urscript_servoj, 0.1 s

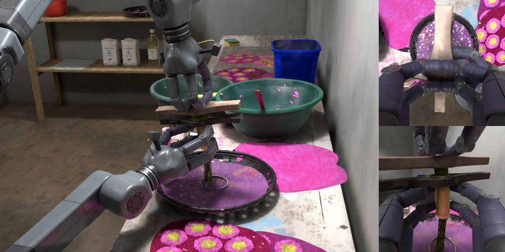R joints 12 2 -56 104 11 -5 84, 570 314 909, 51 83 22, 84 -54 11, 24, tips 20 -21 175, 22 23 175, -22 23 175, -22 -20 174. L joints -13 128 17 109 -64 72 -71, 563 312 975, 20 9 -98, -13 -98 -11, 0, tips 22 6 152, 22 -7 152, -22 -8 152, -22 6 151. Torso joints 482. Camera 749 -736 1380, -18 90 -39, 98 18 -4
servoj([0.2020, 0.0366, -0.9736, 1.8082, 0.1966, -0.0927, 1.4627]) # right
rq_move(215) # right
set_thumb([0.020, -0.021, 0.175]) # right
set_index([0.022, 0.023, 0.175]) # right
set_middle([-0.022, 0.023, 0.175]) # right
set_ring([-0.022, -0.020, 0.174]) # right
servoj([-0.2233, 2.2326, 0.2960, 1.8966, -1.1231, 1.2484, -1.2308]) # left
rq_move(255) # left
set_thumb([0.022, 0.006, 0.152]) # left
set_index([0.022, -0.007, 0.152]) # left
set_middle([-0.022, -0.008, 0.152]) # left
set_ring([-0.022, 0.006, 0.151]) # left
set_torso([0.482])

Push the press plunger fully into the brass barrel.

servoj([0.2121, 0.0192, -0.9719, 1.8393, 0.1867, -0.0913, 1.4632]) # right
rq_move(239) # right
set_thumb([0.022, 0.008, 0.160]) # right
set_index([0.022, -0.018, 0.153]) # right
set_middle([-0.022, -0.017, 0.154]) # right
set_ring([-0.022, 0.018, 0.153]) # right
servoj([-0.2593, 2.2273, 0.2754, 1.9087, -1.1503, 1.2052, -1.2200]) # left
set_thumb([0.022, -0.009, 0.143]) # left
set_index([0.022, 0.016, 0.138]) # left
set_middle([-0.022, 0.016, 0.138]) # left
set_ring([-0.022, -0.016, 0.138]) # left
